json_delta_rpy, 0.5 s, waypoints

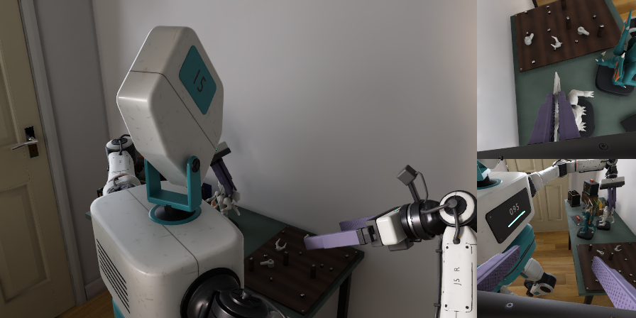R 335 -161 1072, -28 83 -48, 96 22 -18, 128. L 495 457 884, 21 -51 -83, -97 -23 -10, 7. Camera -231 -671 1533, 52 77 -37, 83 -56 -1

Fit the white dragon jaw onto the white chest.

{"right": {"position": {"x": 0.1, "y": -0.2, "z": -0.5}}, "left": {"position": {"x": 0.7, "y": 0.3, "z": 3.9}, "rotation": {"roll": 0.4, "pitch": -0.2, "yaw": 0.0}, "grip": 0.34}}
